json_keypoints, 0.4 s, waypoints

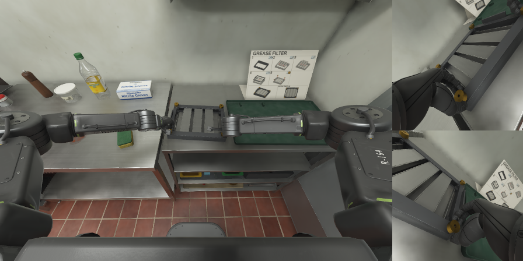R 539 -142 53, 4 -1 -100, 96 -26 4, 23, tips 10 20 104, 21 56 105, 5 56 105, -8 36 47, -18 35 42. L 556 136 53, 4 -1 -100, -95 32 -4, 24, tips 13 -21 104, 20 -56 105, 5 -58 105, -8 -36 47, -18 -35 43. Base. Head 0 50. Camera 131 0 574, 63 0 -77, 0 -100 0
{"right": {"points": [534.3, -140.8, 173.0, 517.9, -136.2, 52.2, 559.5, -147.6, 53.9], "thumb": [9.8, 20.0, 104.5], "index": [21.4, 56.0, 105.1], "middle": [5.1, 55.5, 104.9], "ring": [-8.1, 35.7, 47.1], "little": [-18.3, 35.0, 42.5]}, "left": {"points": [551.8, 138.0, 173.2, 535.5, 143.4, 52.4, 576.9, 129.3, 54.1], "thumb": [12.6, -20.9, 104.2], "index": [20.2, -56.4, 105.2], "middle": [5.4, -58.1, 105.3], "ring": [-8.1, -35.6, 46.6], "little": [-18.1, -35.3, 42.5]}, "base": [0.0, 0.0, 0.000], "head": [0.000, 0.880]}

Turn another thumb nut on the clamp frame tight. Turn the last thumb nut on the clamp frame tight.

{"right": {"points": [535.5, -143.1, 174.4, 516.8, -153.0, 53.6, 561.3, -130.5, 55.2], "thumb": [12.4, 19.5, 104.4], "index": [19.4, 55.0, 105.2], "middle": [5.2, 55.1, 104.9], "ring": [-8.0, 33.5, 55.2], "little": [-17.4, 33.1, 49.6]}, "left": {"points": [553.1, 136.9, 173.6, 533.4, 131.6, 52.8, 580.8, 143.5, 54.5], "thumb": [12.6, -21.5, 103.9], "index": [20.3, -55.3, 105.2], "middle": [5.4, -56.8, 105.4], "ring": [-8.1, -33.4, 55.8], "little": [-18.1, -33.1, 49.6]}, "base": [-0.2, 0.2, 0.000]}
